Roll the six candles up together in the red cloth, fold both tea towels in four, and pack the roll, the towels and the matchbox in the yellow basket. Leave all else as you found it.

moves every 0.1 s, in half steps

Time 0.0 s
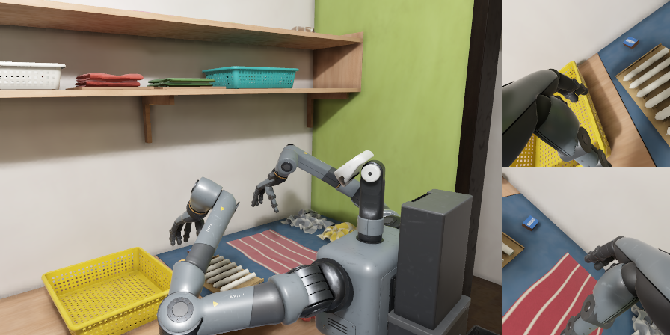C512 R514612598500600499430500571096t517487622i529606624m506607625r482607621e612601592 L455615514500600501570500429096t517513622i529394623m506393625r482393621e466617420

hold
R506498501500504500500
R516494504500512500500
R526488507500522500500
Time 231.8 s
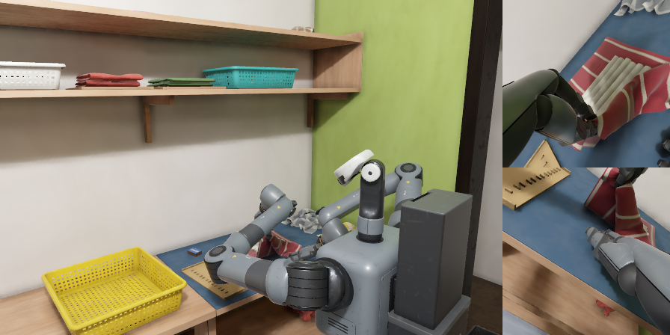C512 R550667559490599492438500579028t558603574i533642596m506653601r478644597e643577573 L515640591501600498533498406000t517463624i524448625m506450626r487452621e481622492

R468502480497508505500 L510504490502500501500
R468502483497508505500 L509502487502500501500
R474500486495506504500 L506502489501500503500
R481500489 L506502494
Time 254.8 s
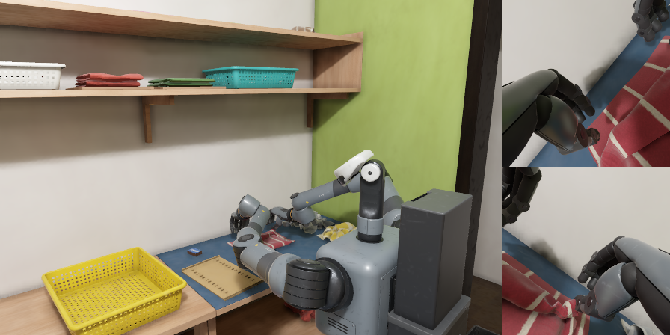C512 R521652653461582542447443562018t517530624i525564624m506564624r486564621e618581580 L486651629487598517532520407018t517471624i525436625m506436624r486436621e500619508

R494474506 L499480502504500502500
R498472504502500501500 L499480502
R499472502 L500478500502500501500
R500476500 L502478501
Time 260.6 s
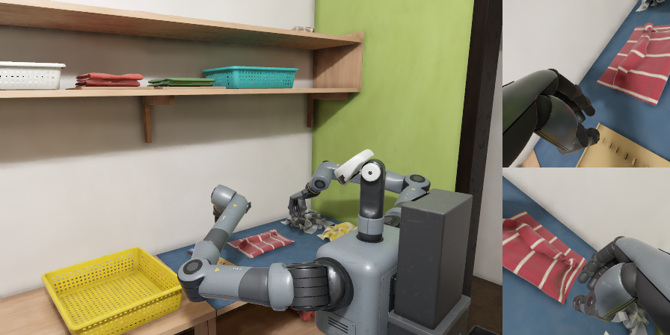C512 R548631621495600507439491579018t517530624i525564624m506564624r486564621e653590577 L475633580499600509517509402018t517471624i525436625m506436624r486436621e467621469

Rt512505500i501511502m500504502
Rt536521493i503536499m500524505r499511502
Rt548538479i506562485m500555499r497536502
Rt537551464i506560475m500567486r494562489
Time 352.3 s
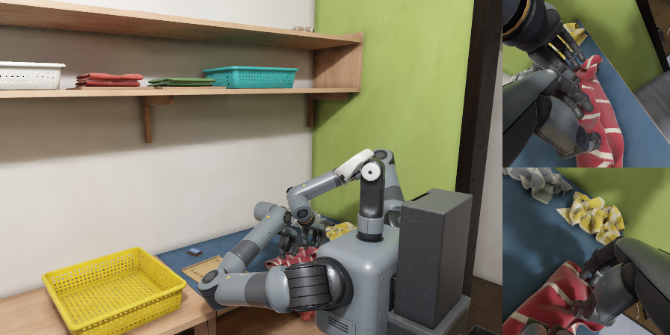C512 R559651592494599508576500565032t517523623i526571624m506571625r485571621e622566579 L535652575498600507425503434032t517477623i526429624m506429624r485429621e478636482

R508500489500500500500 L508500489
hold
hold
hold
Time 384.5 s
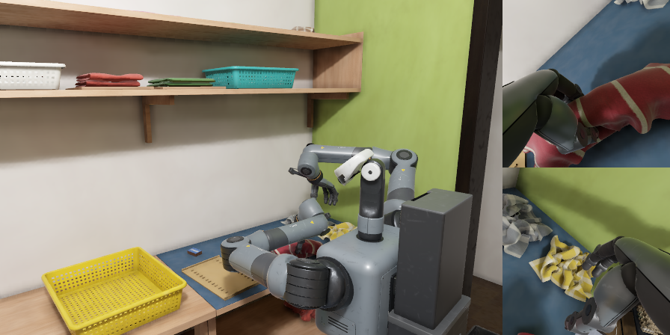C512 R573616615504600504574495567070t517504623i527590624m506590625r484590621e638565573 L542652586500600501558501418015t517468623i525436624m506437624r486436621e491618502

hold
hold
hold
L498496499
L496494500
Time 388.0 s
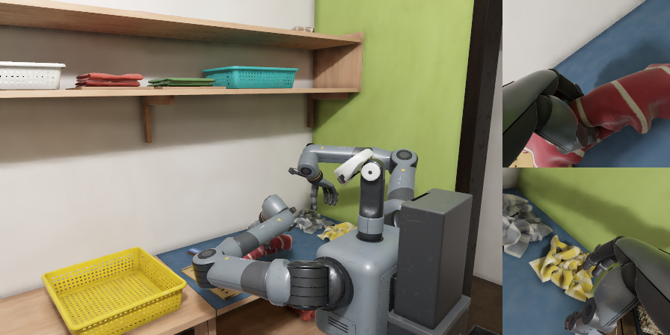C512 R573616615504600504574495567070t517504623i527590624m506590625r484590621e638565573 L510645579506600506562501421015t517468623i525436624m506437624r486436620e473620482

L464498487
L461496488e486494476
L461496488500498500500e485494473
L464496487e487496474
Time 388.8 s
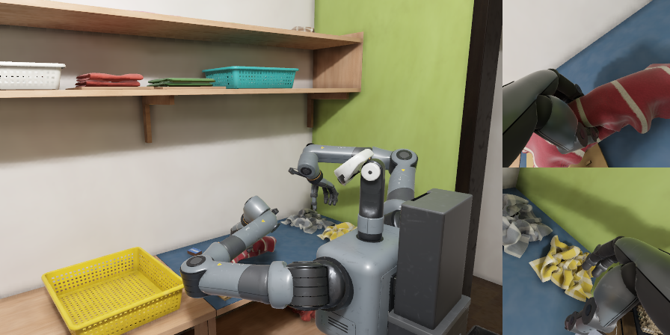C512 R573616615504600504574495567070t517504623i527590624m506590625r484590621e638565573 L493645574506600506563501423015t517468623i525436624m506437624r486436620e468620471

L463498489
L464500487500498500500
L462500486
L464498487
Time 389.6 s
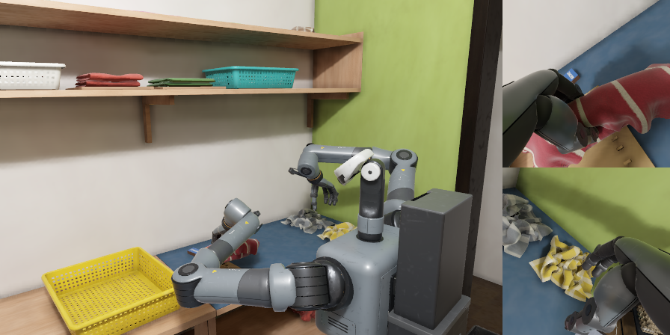C512 R573616615504600504574495567070t517504623i527590624m506590625r484590621e638565573 L477645569506600506565501424015t517468623i525436624m506437624r486436620e465620461

L463500489
L463500489500498500500e495492477
L462500486
L462500486
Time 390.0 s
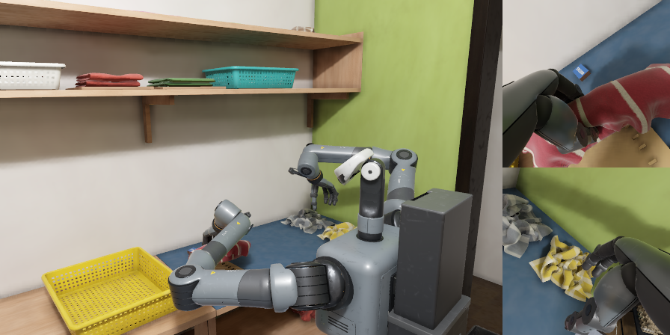C512 R573616615504600504574495567070t517504623i527590624m506590625r484590621e638565573 L469646566506600506565501424015t517468623i525436624m506437624r486436620e463619456

L464500487
L464502487
L461502488500498500500
L463502489
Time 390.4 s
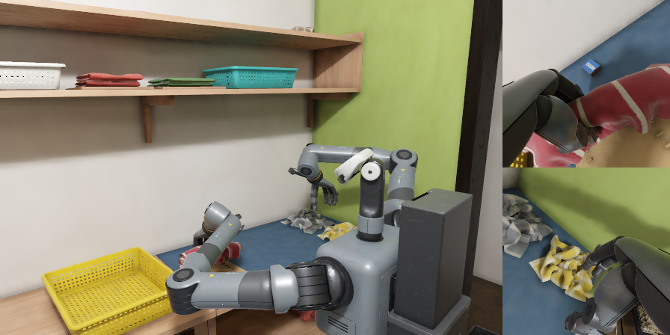C512 R573616615504600504574495567070t517504623i527590624m506590625r484590621e638565573 L459646563506600506566501425015t517468623i525436624m506437624r486436620e463619452

L466506488
L467512489
L481514494
L495514497
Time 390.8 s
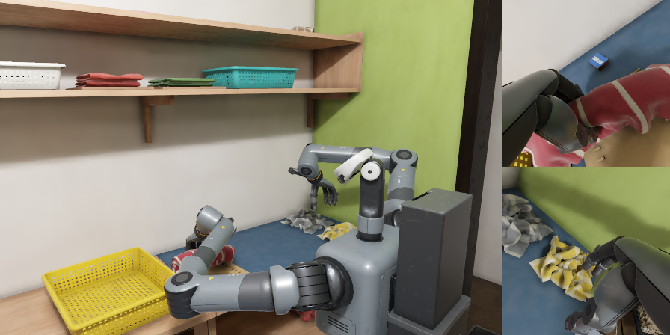C512 R573616615504600504574495567070t517504623i527590624m506590625r484590621e638565573 L454649561506600506566501425015t517468623i525436624m506437624r486436620e463620450

L501510498
hold
hold
hold
L504498502
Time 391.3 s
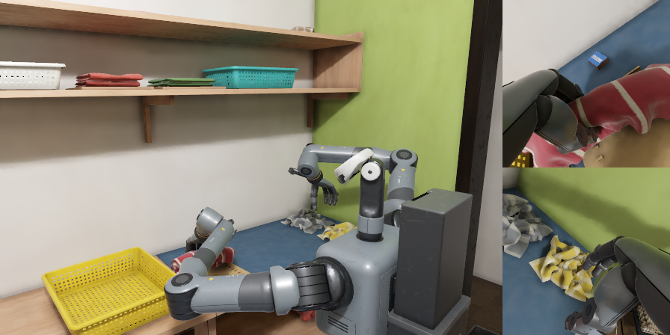C512 R573616615504600504574495567070t517504623i527590624m506590625r484590621e638565573 L454650561506600506566501425015t517468623i525436624m506437624r486436620e463621449

L504498505
L506500506
L508502507
L508502507
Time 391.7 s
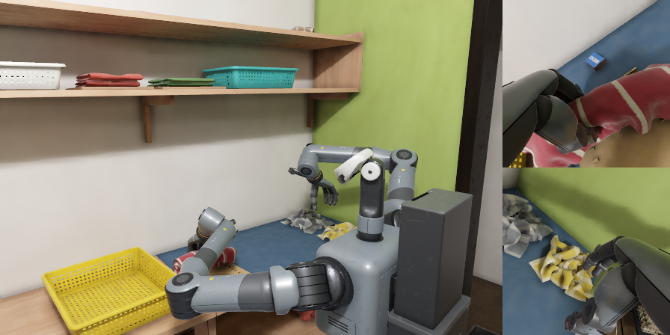C512 R573616615504600504574495567070t517504623i527590624m506590625r484590621e638565573 L455651562506600506566501425015t517468623i525436624m506437624r486436620e463621450

L508500507
L506500506
L504500505
hold
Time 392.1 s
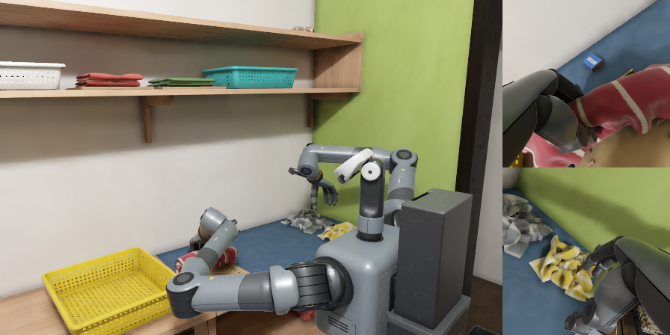C512 R573616615504600504574495567070t517504623i527590624m506590625r484590621e638565573 L456652564506600506566501425015t517468623i525436624m506437624r486436620e463621452

L502498501
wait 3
L501500498
L501502498
L501504498
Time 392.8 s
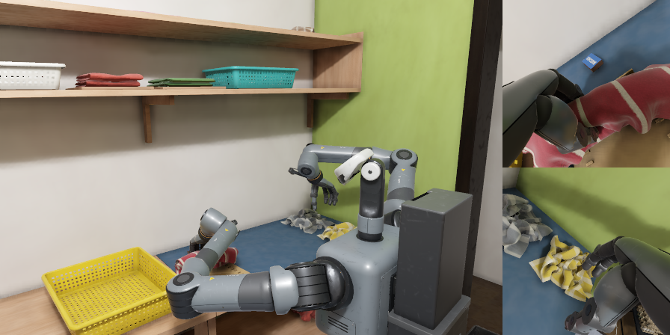C512 R573616615504600504574495567070t517504623i527590624m506590625r484590621e638565573 L457652564506600506566501425015t517468623i525436624m506437624r486436620e463622452

L501504498
L501504498
L501504498
L503504499
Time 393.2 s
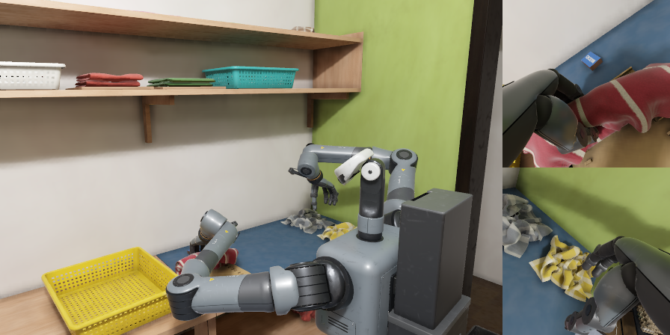C512 R573616615504600504574495567070t517504623i527590624m506590625r484590621e638565573 L457653563506600506566501425015t517468623i525436624m506437624r486436620e463622451

L503504499
L503506499
L500496500
hold
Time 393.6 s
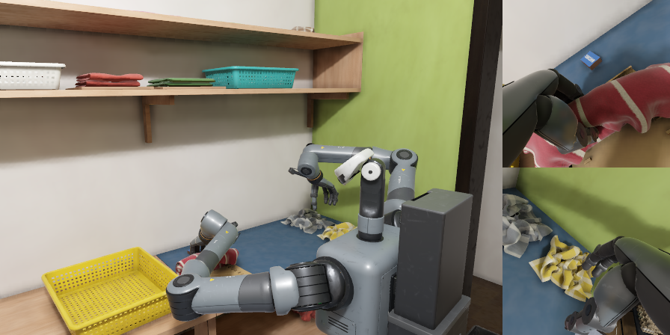C512 R573616615504600504574495567070t517504623i527590624m506590625r484590621e638565573 L457653563506600506566501425015t516468623i525436624m506437624r486436620e463623451

hold
hold
hold
hold
hold
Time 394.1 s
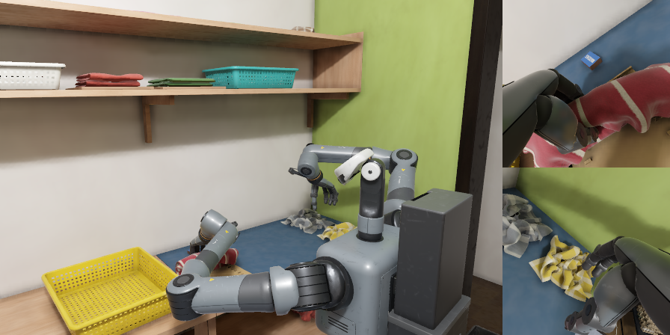C512 R573616615504600504574495567070t517504623i527590624m506590625r484590621e638565573 L457653563506600506566501425015t516468623i525436624m506437624r486436620e463622451

L503500499504498502500
L504500497506498506500
L506500494510500510500
L509502491513498514500
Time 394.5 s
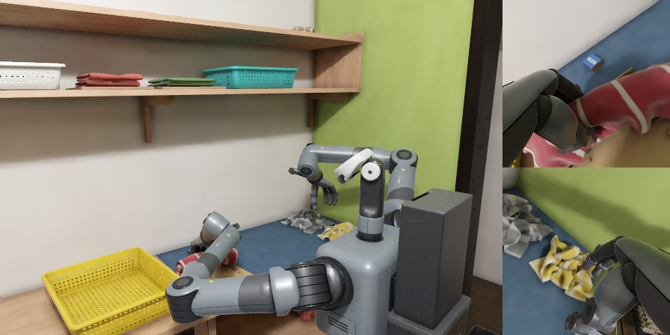C512 R573616615504600504574495567070t517504623i527590624m506590625r484590621e638565573 L457654563502599511566507426015t516468623i525436624m506437624r486436620e463624449

L509504491513498514500
L509504491513498514500
L509504491513500514500
L509504491513500514500
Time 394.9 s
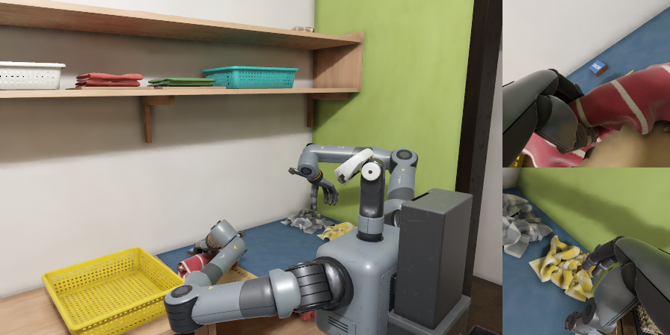C512 R573616615504600504574495567070t517504623i527590624m506590625r484590621e638565573 L459654562490597521566522428015t516468623i525436624m506437624r486436620e464627444

L509506491513498514500
L509508491515498515500
L509508491515500515500
L509508491513500514500
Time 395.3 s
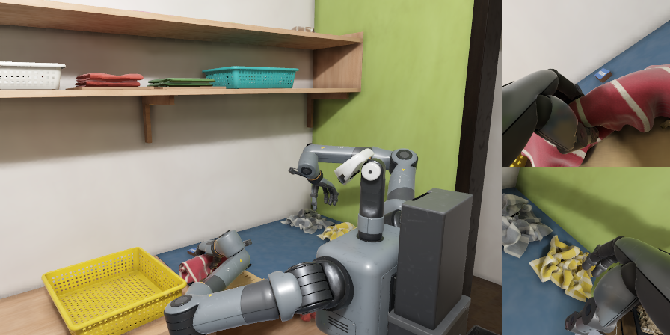C512 R573616615504600504574495567070t517504623i527590624m506590625r484590621e638565573 L460654560479593531563537432015t517468623i525436624m506437624r486436620e465631440

L510510490513498514500
L510510490513498514500
L510512490511500513500e505514482
L496498503494500494500e497492505
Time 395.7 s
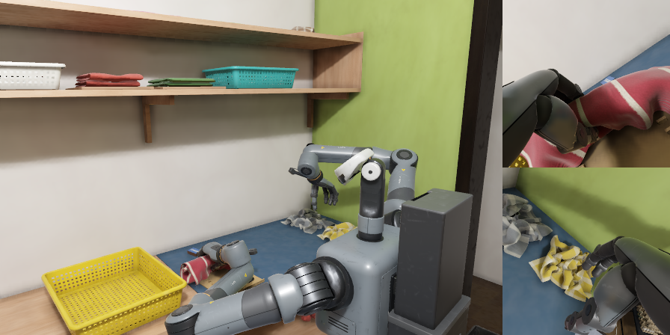C512 R573616615504600504574495567070t517504623i527590624m506590625r484590621e638565573 L462654559468586541558551437015t517468623i525435625m506436624r486436620e466634436

Lt501491498i499507499r500500501
Lt501490497i499507498
Lt501489497i499508498r500501500
Lr500502499
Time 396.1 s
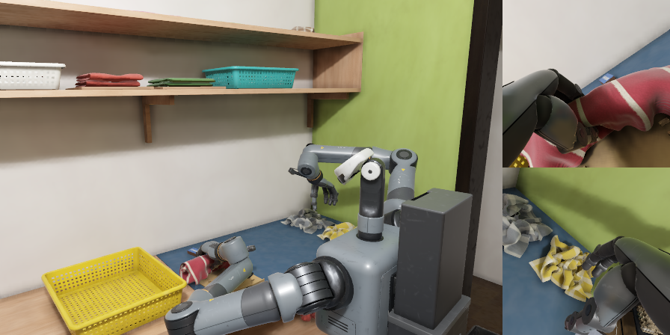C512 R573616615504600504574495567070t517504623i527590624m506590625r484590621e638565573 L461654559473589536561545435015t517468623i525435625m506437624r486436621e465633438

hold
hold
hold
hold
hold
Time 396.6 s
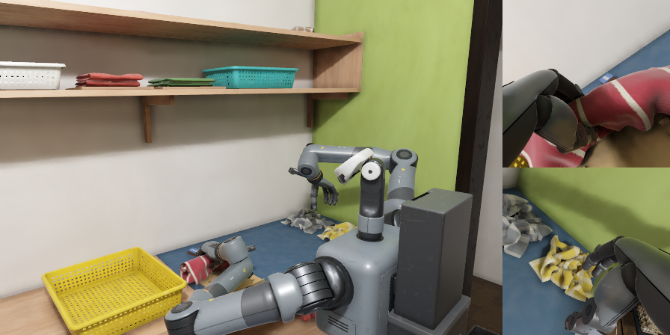C512 R573616615504600504574495567070t517504623i527590624m506590625r484590621e638565573 L461654559473589536561545435015t516468623i525435625m506437624r486437621e465633438

hold
L501500498504500502500
L504500497504500505500
L505502496508500507500
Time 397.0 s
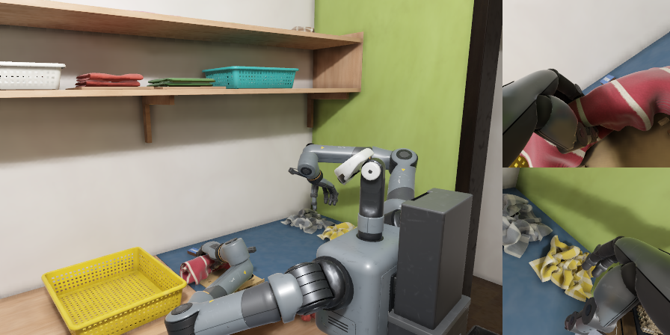C512 R573616615504600504574495567070t517504623i527590624m506590625r484590621e638565573 L461654559471588538560548436015t516468623i525435625m506437624r486437621e466634437

L506502494510500508500
L506502494509500509500
L506502494509500509500
L506502494510500510500
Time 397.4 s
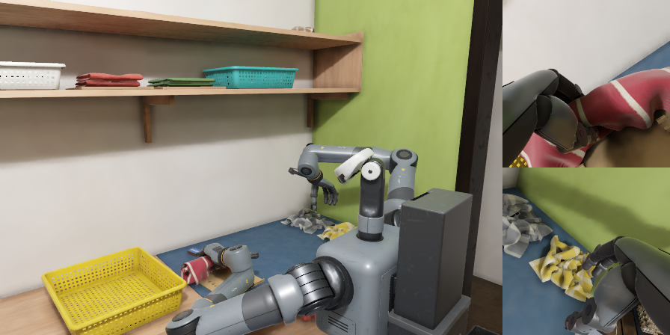C512 R573616615504600504574495567070t517504623i527590624m506590625r484590621e638565573 L462654558464582545556557440015t516468623i525435625m506437624r486437621e467637435

L506504494510500510500m500504499
L506502494509500509500
L504502493510500508500
L506504494511500508500
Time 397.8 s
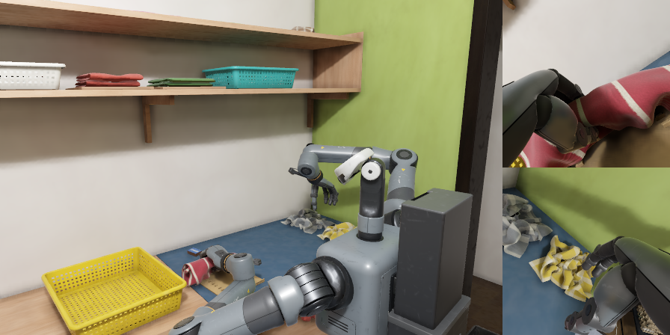C512 R573616615504600504574495567070t517504623i527590624m506590625r484590621e638565573 L463655557458576551551565445015t516468623i525436625m506437624r486437620e468640433

L506504494510500510500
L506502494509500509500e503506495
L505502496509500509500e503504495
L505502496508500507500
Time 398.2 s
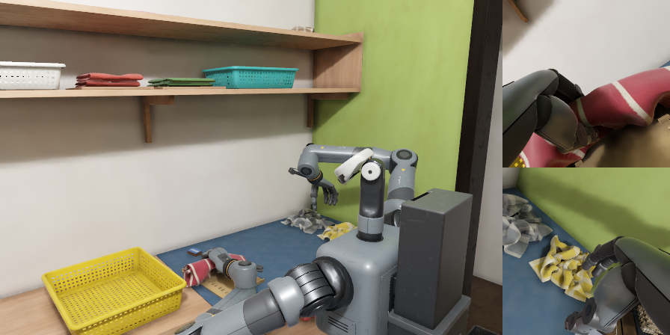C512 R573615615504600504574495567070t517504623i527590624m506590625r484590621e638565573 L464655556453568555546573450015t516468623i525436625m506437624r486437620e469642431

L505502496505500503500
hold
L500500500500500500500
hold
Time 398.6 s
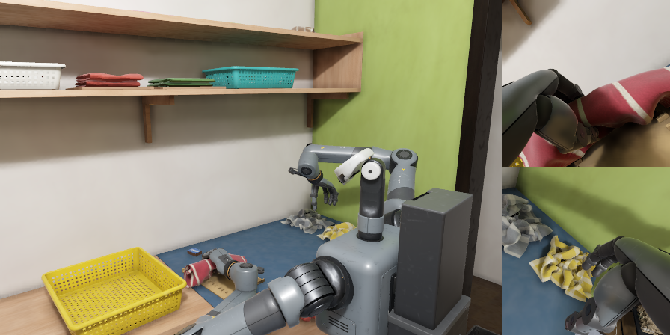C512 R573616615504600504574495567070t517504623i527590624m506590625r484590621e638565573 L464655556452567556545574451015t516468623i525436625m506437624r486437620e470643431

hold
L501502498
Lt501496499i500502499m500499500r500496500
L501502498t501508500i501493500m500490500r499489501
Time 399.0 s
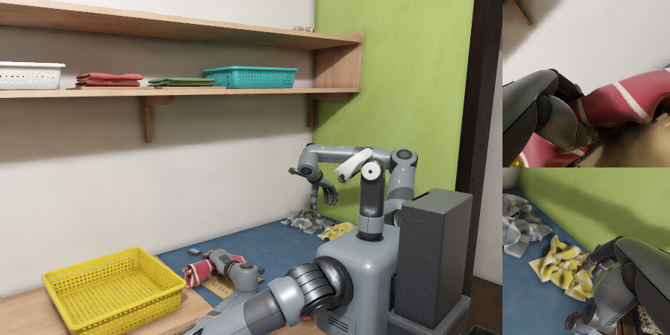C512 R573616615504600504574495567070t517504623i527590624m506590625r484590621e638565573 L464655556452567556545574451016t516468623i525435625m506437624r486436620e470643431

L501504498t500516500i501487500m500486500r499486501
Lt500517500i501487500m500487500
Lt500513500i501493500m500493500
Lm500498500
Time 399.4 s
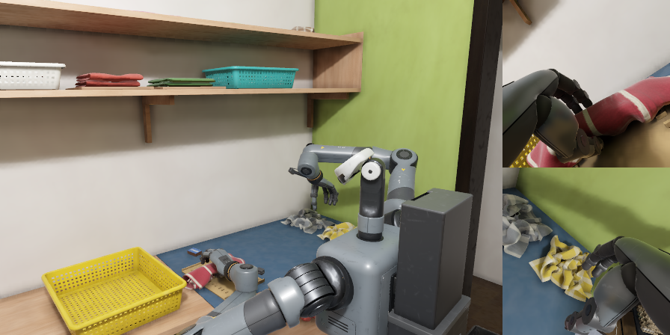C512 R573616615504600504574495567070t517504623i527590624m506590625r484590621e638565573 L464656556452567556546574451046t517484623i526422625m506422624r485422621e470643430

hold
hold
hold
hold
L503500495t500504501
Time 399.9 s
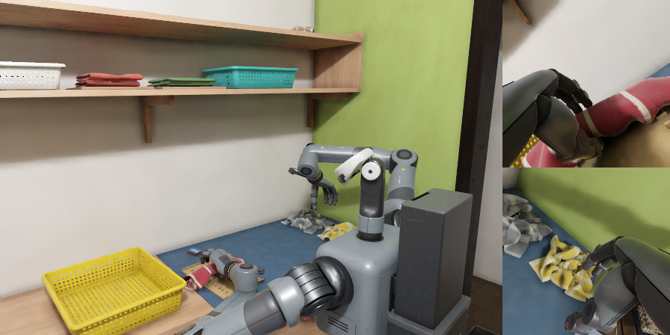C512 R573616615504600504574495567070t517504623i527590624m506590625r484590621e638565573 L464656555452567556546574451046t517485623i526422625m506422624r485422621e470643430

L508498490
L511494488498500499500
L513492484496500498500
L514492483496500498500t500502500
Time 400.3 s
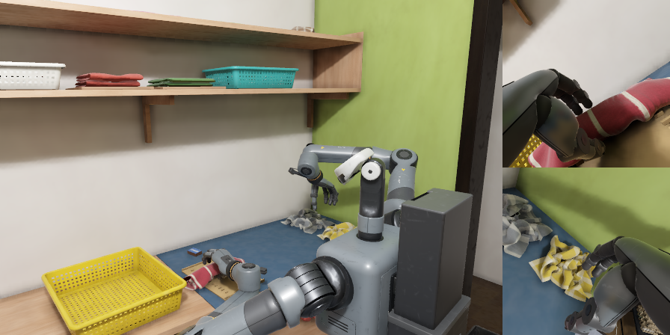C512 R573616615504600504574495567070t517504623i527590624m506590625r484590621e638565573 L467654552453569555546573449050t517488624i526422625m506422624r485422621e470642428

L516490484497500496500t500498500
L513488484494500494500t500497500
L510486485492500493500t500497500
L511482488490500492500
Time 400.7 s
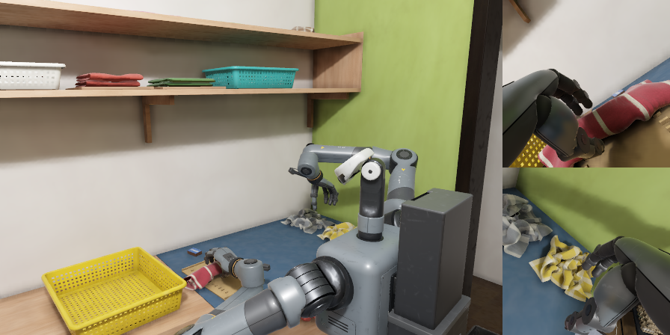C512 R573616615504600504574495567070t517504623i527590624m506590625r484590621e638565573 L470652549456573552549568446047t517486624i526422625m506422624r485422621e470640426

L510480490488500493500
L508480489486500492500e488472505
L508482489487500491500
L508484490490500492500
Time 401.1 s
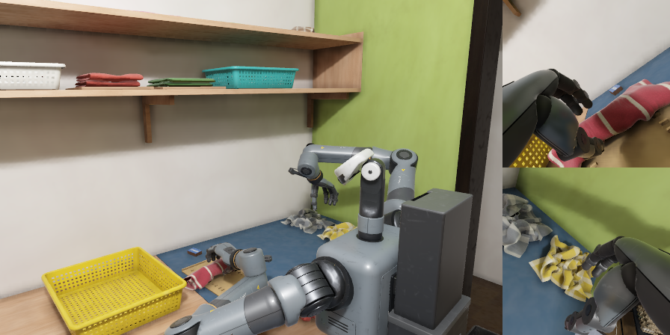C512 R573616615504600504574495567070t517504623i527590624m506590625r484590621e638565573 L472648546461580545553560440047t517485624i526422625m506422624r485422621e468635427

L506488494493500496500
L504494497496500498500
hold
hold
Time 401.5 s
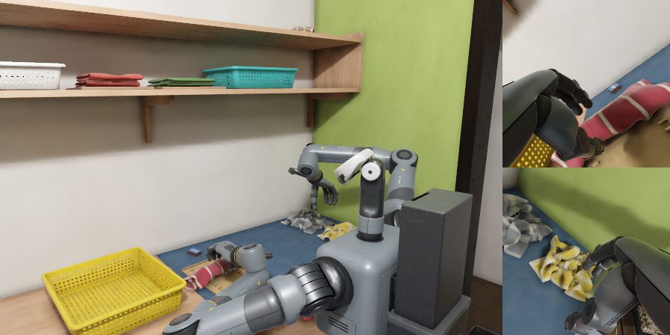C512 R573616615504600504574495567070t517504623i527590624m506590625r484590621e638565573 L473647546462582543554557439047t517485624i526422625m506422624r485422621e467634427

hold
hold
hold
R502504505500494500500t500506500i499494500m500495500r500496500
R504510509500486500500t500512500i499488500m500489500r501490500
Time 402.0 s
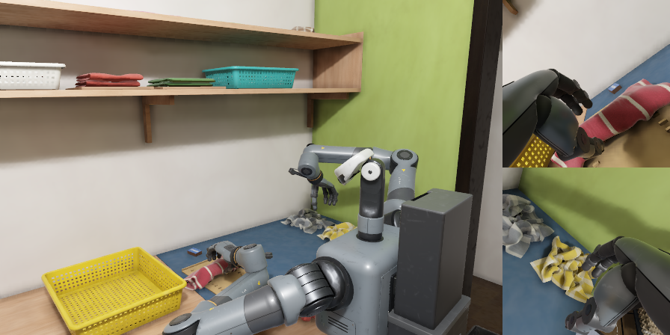C512 R573616615504600504572495569067t517505623i527588624m506589625r484589621e639565573 L473647546462582543554557439047t517485624i526422625m506422624r485422621e467634427

R507518516500478500500t500504500i500498500m500499500r501494500
R509522521500472500500t500508500i500496500m500498500r501494500
R510522524500468500500t500502500i500496500m500496500e537536504
R512522525499468502500t500503500m500495500r500497500
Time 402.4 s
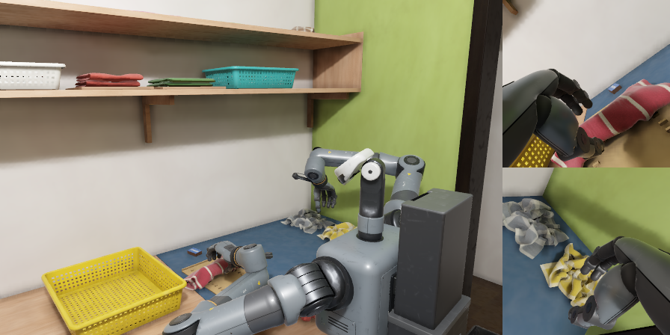C512 R575620619503600504557495582051t517514624i527580625m506583625r484580621e645571573 L473647546462582543554558439047t517485624i526422625m506422624r485422621e467634427

R512522525499470502500t500499500i500500501m500499500
R511524522500470500500t500506500i500497500m500499500
R511524522500468500500t500501500i500499500m500498500
R511524522500468500500t500504499i500496499
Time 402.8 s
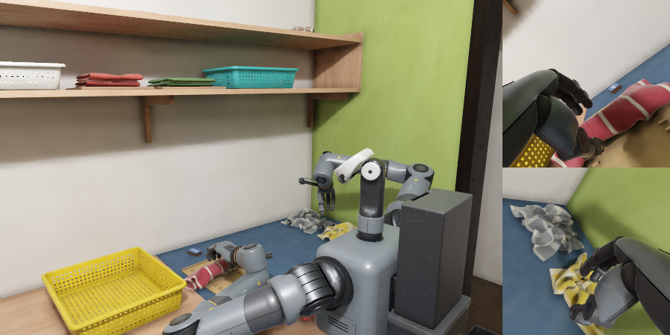C512 R577626625502600504533496594045t517517624i526577625m506579625r485579621e653579572 L473647546462582543554557439047t517485624i526422625m506422624r485422621e467634427

R510522524500470500500t500498500i500501500
R510522524500470500500i500501500
R509522521499470502500
R511524522499470502500
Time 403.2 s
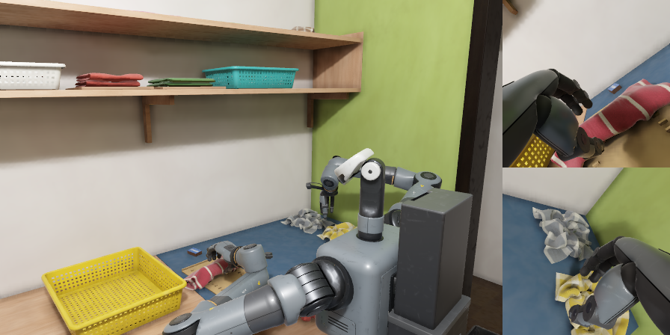C512 R579631630500600504511496599046t517515624i526578625m506579625r485579621e659586570 L473647546462582543554557439047t517485624i526422625m506422624r485422621e467634427

R509524521500468500500
R508524518500468500500
R507526516498470499500
R506528515498470499500
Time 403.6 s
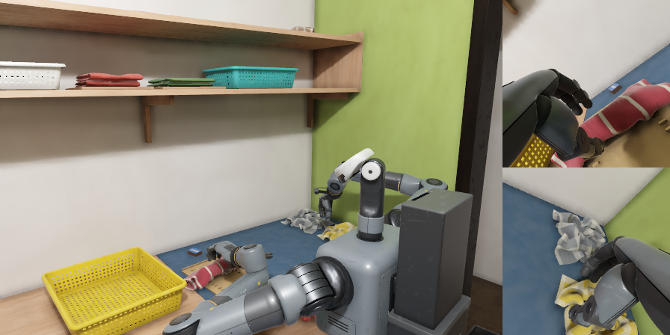C512 R581637634500600503487497599046t517515624i526578625m506579625r485579621e664591568 L473647546462582543554558439047t517485624i526422625m506422624r485422621e467634427

R506526515497470501500
R507526513497470501500e510506490
R507528513500470500500e510504490
R507528513498468499500e506504494
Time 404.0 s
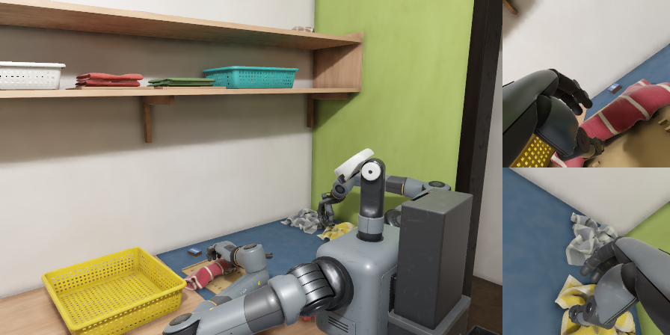C512 R582643637500600502464499593046t517515624i526578625m506579625r485579621e666593566 L473647546462582543554557439047t517485624i526422625m506422624r485422621e467634427

R504526514497468501500
R504526514497470501500
R506522510500476500500
R503516506500482500500
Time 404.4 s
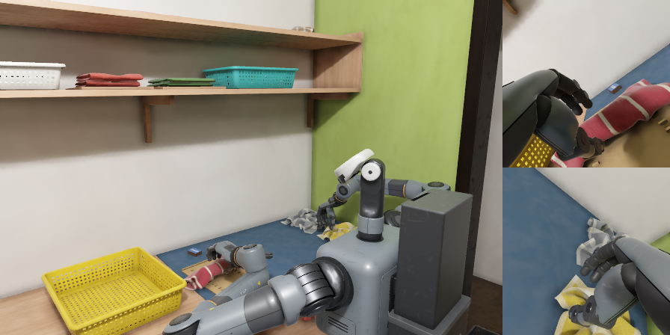C512 R583648640500600500447500585046t517515624i526578625m506579625r485579621e667594565 L473647546462582543554557439047t517485624i526422625m506422624r485422621e467634427

hold
R500502500500498500500
R500500500
hold
R500500500t500503500i500497500m500497500r500497500
R502508501t500502500i500499500m500499500r501494500
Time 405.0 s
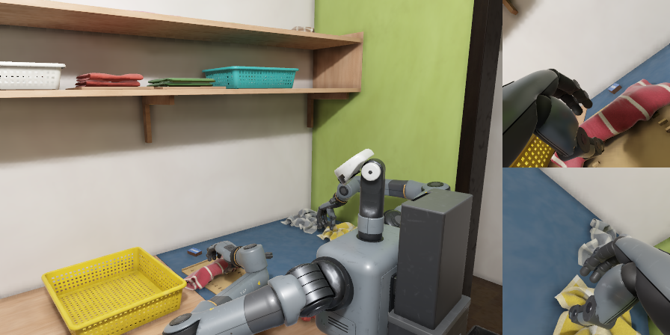C512 R583649640500600500444500583045t517516624i526577625m506578625r485578621e667594565 L473647546462582543554558439047t517485624i526422625m506422624r485422621e467634427

R501516503t500507499i500497499m500498499
R500526504t500504500i500497500m500496500
R502532505t500504500m500498500e493488505
R502528505t500500501i500500501
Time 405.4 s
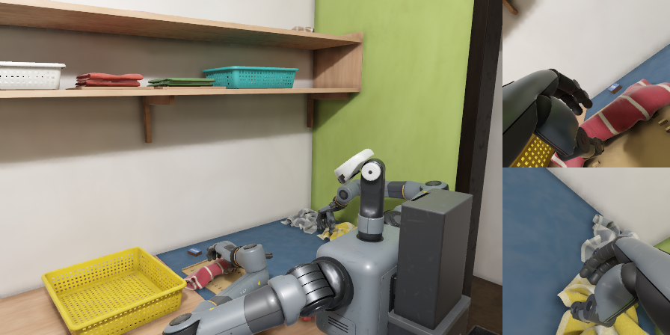C512 R584654641500600500444500583036t517521623i526574625m506574625r485573621e666592566 L473647546462582543554558439047t517485624i526422625m506422624r485422621e467634427

R501522503t500502500i500499500m500499500r500496500
R500510500t500499500r500500499
hold
Rr500502500
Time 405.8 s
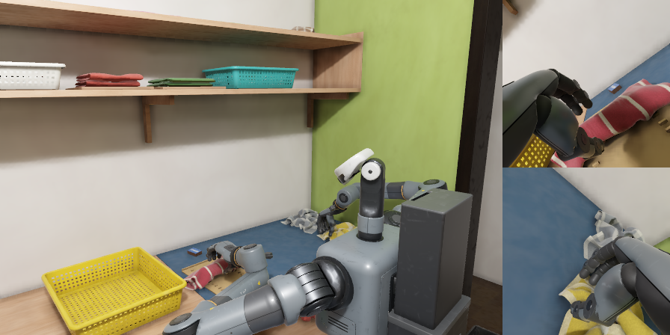C512 R584657641500600500444500583036t517521624i526573625m506573625r485573621e665592567 L473647546462582543554557439047t517485624i526422625m506422624r485422621e467634427

R500500500
hold
R500504500
R500508500
R500512500
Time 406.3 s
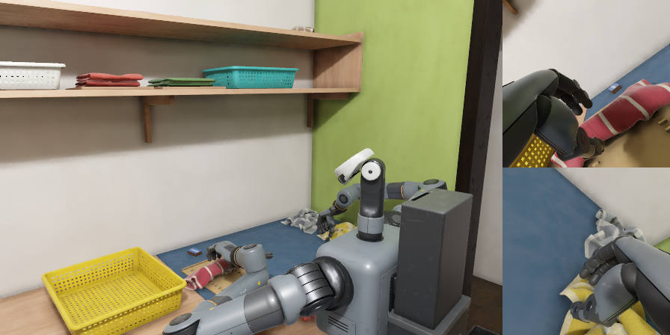C512 R584658641500600500444500583036t517521624i526573625m506573625r485573621e665592567 L473647546462582543554558439047t517485624i526422625m506422624r485422621e467634427

R500512500
R500510500
R500510500
R500510500
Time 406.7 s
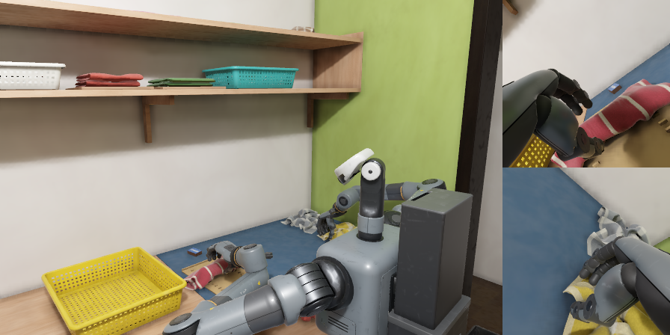C512 R584660641500600500444500583036t517520624i526573625m506573625r485573621e665591567 L473647546462582543554558439047t517485624i526422625m506422624r485422621e467634427

R500510500
hold
hold
hold
Rt500505500i500495500m500495500r500495500
